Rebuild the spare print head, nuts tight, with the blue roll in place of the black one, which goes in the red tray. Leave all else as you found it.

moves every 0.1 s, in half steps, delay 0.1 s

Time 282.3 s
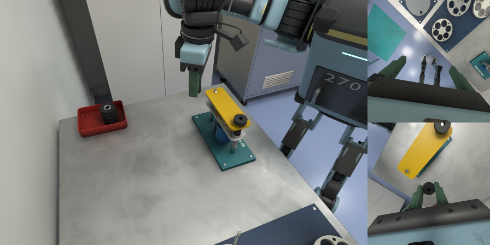C545 R507587367500600500494500400028e500553441 L590573293499600500423499563110e664532280

R531500521500394500500e502500518
R532500519500396500500
R532500519502396499500
R529502519502396499500
R527504518500404500500
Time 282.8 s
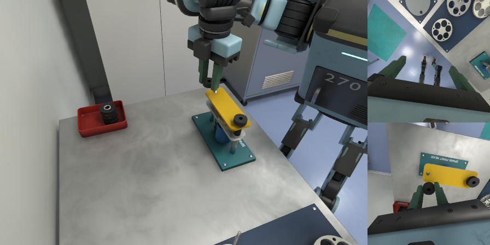C545 R516587373500600500581500441028e500555444 L590573293499600500423499563110e664532280

R523506516500418500500e501506512
R517512511502444499500e501500509
R509516506502472499500e500504507
R504512502500490500500
hold
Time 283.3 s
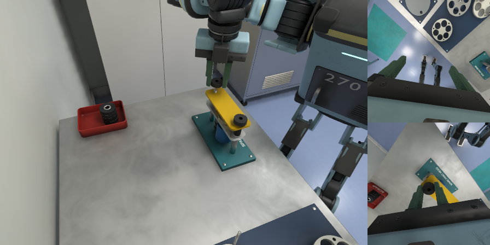C545 R519590375500600500598500482028e500557447 L590573293499600500423499563110e664532280

R500500500500500500500
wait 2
R497502499
R497506499
R499510498
R500512500
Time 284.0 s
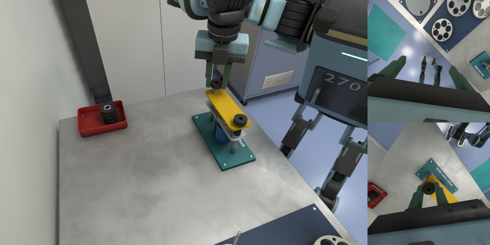C545 R519591375500600500598500482028e500557447 L590573293499600500423499563110e664532280

R500510500
R500508500
hold
hold
hold
R500502500500526500500
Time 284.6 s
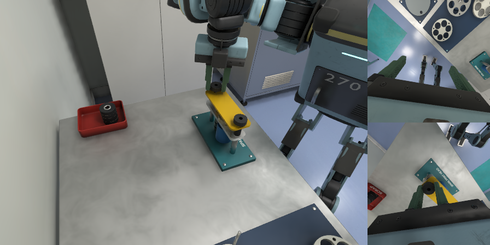C545 R519592375500600500598500482028e500558447 L590573293499600500423499563110e664532280

R500502500500556500500
R500502500500586500500
R500504500500608500500e502492506
R500504500500616500500
R500504500500616500500
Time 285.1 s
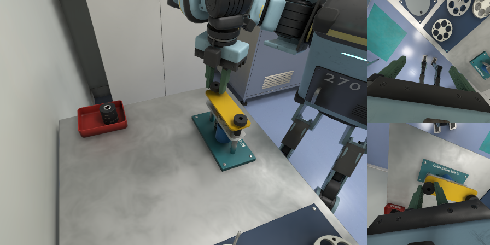C545 R519592375500600500563500422028e500557447 L590573293499600500423499563110e664532280

R500504500500618500500e502492503
R500504500498620501500
R500504500498618501500
R500504500500618500500e502492503
R502504499500618500500
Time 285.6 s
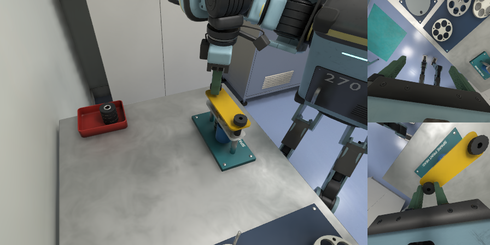C545 R519592375500600500459500409028e500555448 L590573293499600500423499563110e664532280

R501504497500618500500
R499504498500618500500e502492506
R499504498498618501500
R499504498498618501500
R499504498500618500500e502492506
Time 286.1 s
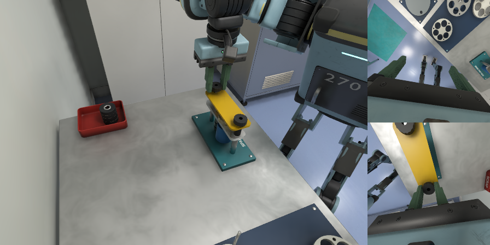C545 R519592375500600500400500495028e501553449 L590573293499600500423499563110e664532280

R499504498500620500500
R499504498498618501500
R499504498498618501500
R499504498500618500500e503490501
R499504498500618500500
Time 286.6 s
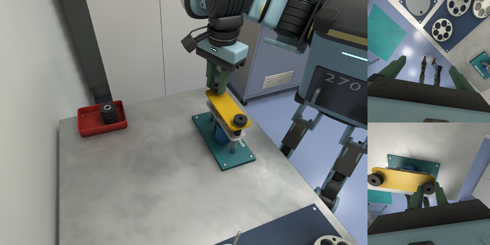C545 R519592375500600500451500587028e501551449 L590573293499600500423499563110e664532280

R499504498498620501500
R499504498500620500500e502490503
R499504498500614500500
R499504498498596501500
R500504500500572500500
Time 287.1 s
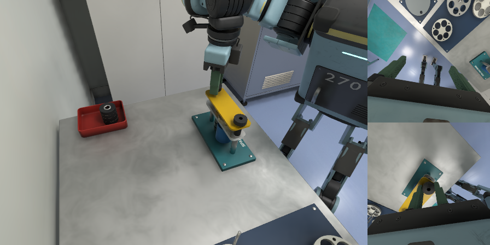C545 R519592375500600500553500585028e502549450 L590573293499600500423499563110e664532280

R500504500500540500500
hold
hold
R500504500500500500511
hold
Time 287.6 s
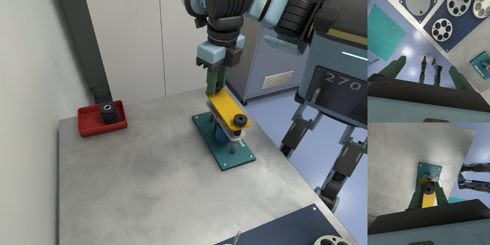C545 R519593375500600500572500569028e502549450 L590573293499600500423499563110e664532280

hold
hold
R500498500498496501500
R500498500498474501500e502496503
R500500500500446500500
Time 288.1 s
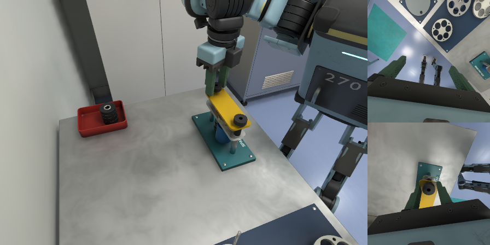C545 R519593375499600500567501575039e502549450 L590573293499600500423499563110e664532280

R500500500502416499500
R499500498500394500500e499504498
R499500498500384500500
R500500500500382500500
R500500500500382500500
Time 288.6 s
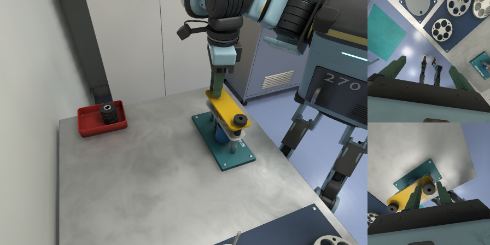C545 R519593375500600500477500597039e501551449 L590573293499600500423499563110e664532280

R500500500500384500500e498506504
R500500500500384500500
R500500500500384500500
R500500500500384500500e499504498
R500500500500382500500
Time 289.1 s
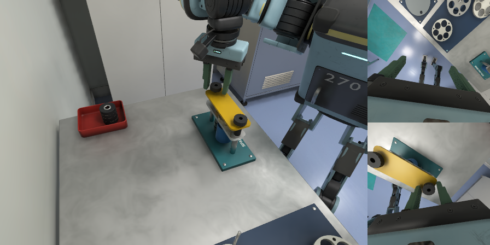C545 R519593375501600500403501524039e501553449 L590573293499600500423499563110e664532280

R500498500498382501500
R500500500500384500500
R500500500500384500500e499504498
R500500500500382500500
R500500500500384500500
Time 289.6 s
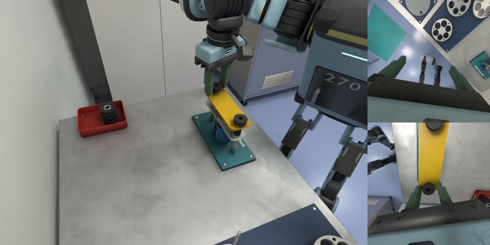C545 R519593375500600500436500423039e500555448 L590573293499600500423499563110e664532280

R500500500500384500500e498508497
R500500500500382500500
R500500500500382500500e499504496
R500500500500384500500
R500500500500384500500
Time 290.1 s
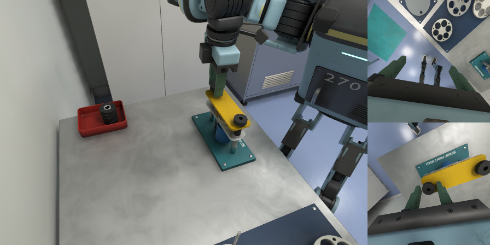C545 R519593375500600500529500404039e500556448 L590573293499600500423499563110e664532280

R500500500501382502500e498506497
R500500500501388502500
R500500500500406500500
R500502500500428500461e500502500
R500500500500460500500
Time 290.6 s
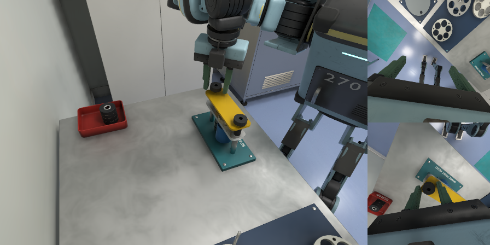C545 R519593375500600500597500477038e499558447 L590573293499600500423499563110e664532280

hold
hold
R500498500500504500500
R500498500500528500500
R500498500500556500500
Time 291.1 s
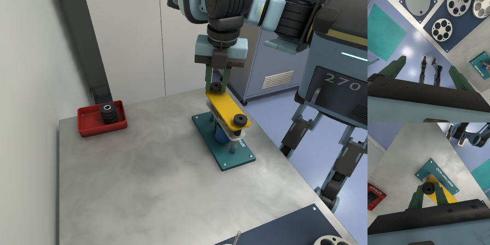C545 R519593375500600500597500474028e499558447 L590573293499600500423499563110e664532280

R500498500500584500500e501494504
R500500500500606500500
R500500500499616498500e503488505
R500500500499618498500
R500500500500616500500
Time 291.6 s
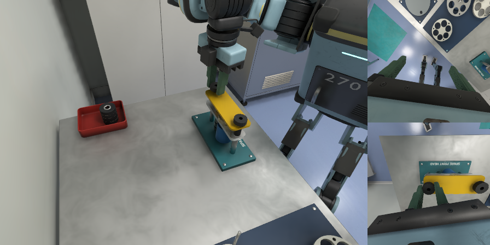C545 R519593375500600501534501406028e500556448 L590573293499600500423499563110e664532280

R502500499500618500500
R502500499498618501500e503488505
R502500499498616501500
R502500499498618501500
R502500499498618501500
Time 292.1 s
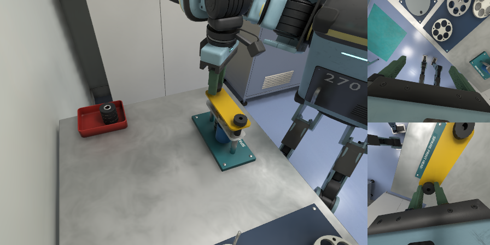C545 R519593375500600501431501427028e500555448 L590573293499600500423499563110e664532280

R501500497498616501500e502492506
R501500497498616501500
R501500497498618501500
R501500497498618501500e503488505
R499500498498618501500
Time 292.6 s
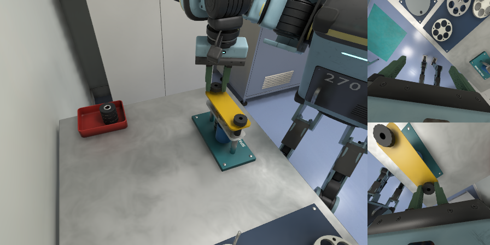C545 R519593375501600500404500529028e501552449 L590573293499600500423499563110e664532280

R499500498498616501500
R499500498498616501500
R499500498500618500500e503490501
R499500498500618500500
R499500498500618500500
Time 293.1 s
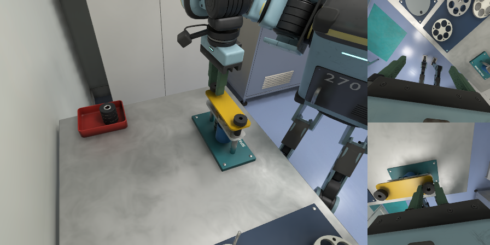C545 R519593375500600500483500599028e502551450 L590573293499600500423499563110e664532280

R499500498500616500500e503490501
R499500498501612502500
R497500499500594500500
R498500501500572500500e504490502
R498500501500540500500
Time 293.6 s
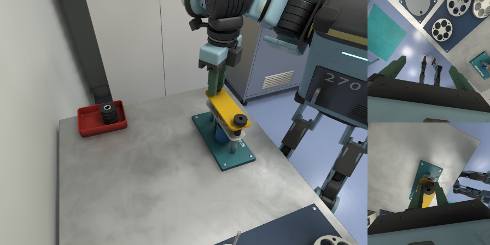C545 R519593375500600500564500577028e502549450 L590573293499600500423499563110e664532280

R500500500500514500500
hold
hold
R498500501500500500511
hold
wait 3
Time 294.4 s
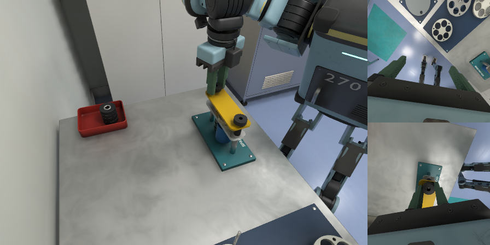C545 R519593375500600500573500568028e502548450 L590573293499600500423499563110e664532280

hold
R500500500
hold
R502500499500494500500
R500500500500472500500
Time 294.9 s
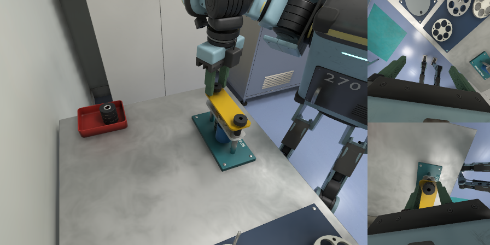C545 R519593375500600500572500570039e502548450 L590573293499600500423499563110e664532280

R500500500500446500500
R500500500500416500500
R500500500501394502500e498506497
R500500500501386502500
R500498500500384500500
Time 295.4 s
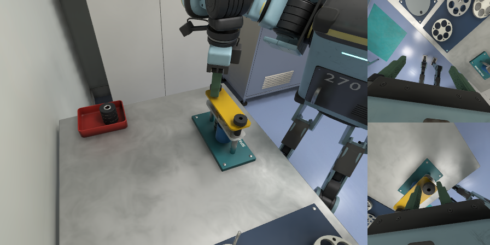C545 R519593375499600500499500600039e502550449 L590573293499600500423499563110e664532280

R500500500500382500500e498506501
R500500500500382500500
R500500500500382500500
R500500500500384500500e499506498
R500500500500384500500
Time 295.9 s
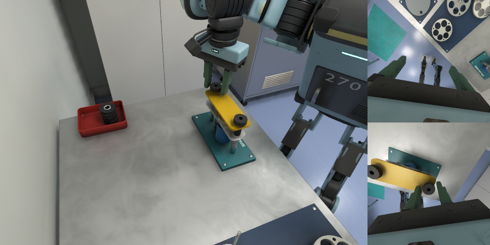C545 R519593375500600500410500544039e501552449 L590573293499600500423499563110e664532280

R500500500500382500500
R500500500500382500500e499504498
R500500500500382500500
R500500500500384500500
R500502500500384500500
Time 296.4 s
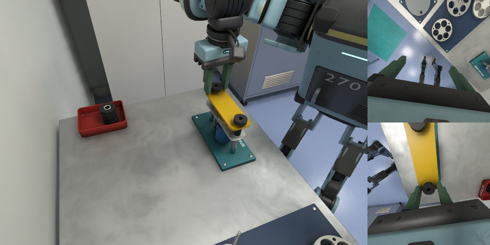C545 R519593375500600500420500440039e500554449 L590573293499600500423499563110e664532280

R500500500500384500500e499504498
R500500500500382500500
R500500500500382500500
R500500500501382502500e498506494
R500500500500382500500
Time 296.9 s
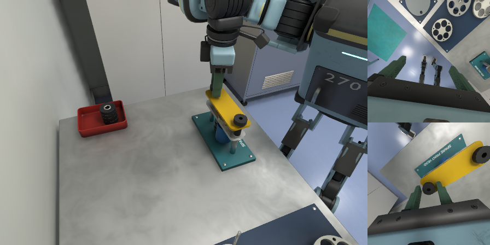C545 R519593375500600500518500402039e500556448 L590573293499600500423499563110e664532280

R500500500500384500500
R500500500500384500500e500500500
R500500500501386502500
R500500500500404500500
R500500500500430500461
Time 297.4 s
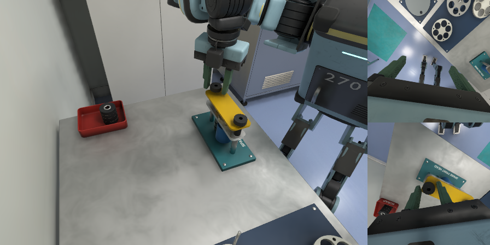C545 R519593375500600500594500466039e500558447 L590573293499600500423499563110e664532280

R500500500500462500500
R500500500500486500500
hold
R500500500500506500500
R500500500500528500500
